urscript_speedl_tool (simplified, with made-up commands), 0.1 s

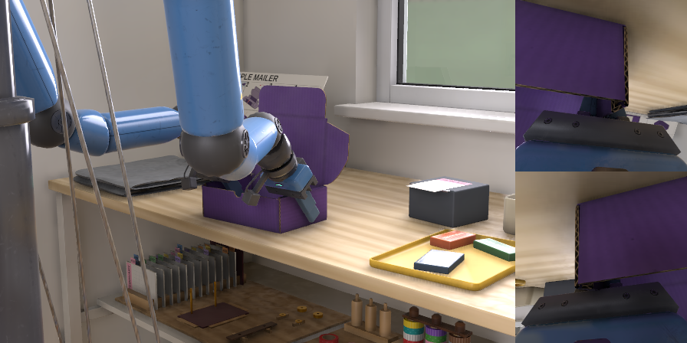R 96 370 1531, 41 80 44, -72 -1 69, 14. L -56 364 1676, 41 79 45, -74 0 68, 18. Base. Camera 1166, 0 18 98, 100 1 0

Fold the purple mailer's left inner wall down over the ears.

right: speedl(in_tool([0.000, 0.000, 0.000, 0.00, 0.00, 0.00]), a=5)
right: rq_move(226)
left: speedl(in_tool([0.000, 0.000, 0.000, 0.02, -0.03, -0.02]), a=5)
left: rq_move(255)
set_base([0.000, 0.000, 0.00])
